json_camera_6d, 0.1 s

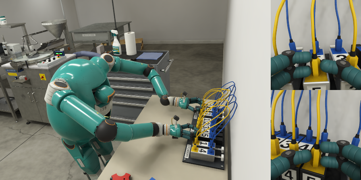R 321 208 1061, 99 2 -10, -10 31 -95, 11, tips 0 -15 128, 12 13 130, -12 13 130. L 414 98 1274, 94 14 -33, -35 54 -77, 11, tips 0 14 129, 12 -14 130, -12 -14 130. Base. Camera 737, -10 -90 -43
{"right": {"position": [0.321, 0.208, 1.061], "rotation": [-0.015, -0.951, -0.309, -0.102, 0.309, -0.946], "gripper": 0.011, "thumb": [0.000, -0.015, 0.128], "index": [0.012, 0.013, 0.130], "middle": [-0.012, 0.013, 0.130]}, "left": {"position": [0.414, 0.098, 1.274], "rotation": [-0.070, -0.833, -0.550, -0.345, 0.537, -0.770], "gripper": 0.011, "thumb": [0.000, 0.014, 0.129], "index": [0.012, -0.014, 0.130], "middle": [-0.012, -0.014, 0.130]}, "base": [0.000, 0.000, 0.000]}

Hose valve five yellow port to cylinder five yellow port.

{"right": {"position": [0.321, 0.211, 1.062], "rotation": [-0.012, -0.951, -0.309, -0.102, 0.309, -0.946], "gripper": 0.026, "thumb": [0.000, -0.022, 0.130], "index": [0.012, 0.020, 0.131], "middle": [-0.012, 0.021, 0.131]}, "left": {"position": [0.414, 0.101, 1.275], "rotation": [-0.068, -0.832, -0.550, -0.345, 0.537, -0.770], "gripper": 0.026, "thumb": [0.000, 0.022, 0.131], "index": [0.012, -0.021, 0.131], "middle": [-0.012, -0.020, 0.131]}, "base": [0.000, 0.000, 0.000]}
